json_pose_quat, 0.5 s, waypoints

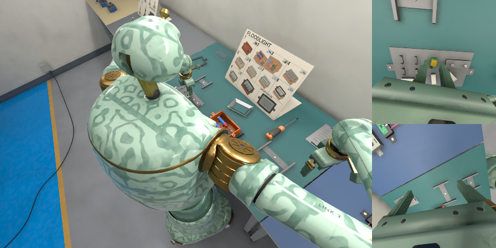R 310 -425 189, 0 1 -100, -85 53 0, 110. L 438 296 47, 1 0 -100, -45 -89 0, 28. Base. Camera -97 -331 855, 34 49 -81, 65 -74 -18
{"right": {"position": [0.310, -0.425, 0.189], "rotation": [0.003, -0.485, 0.874, 0.003], "gripper": 0.110}, "left": {"position": [0.438, 0.296, 0.047], "rotation": [0.000, 0.973, -0.232, 0.003], "gripper": 0.028}, "base": [0.000, 0.000, 0.000]}

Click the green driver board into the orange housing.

{"left": {"position": [0.435, 0.297, 0.030]}}
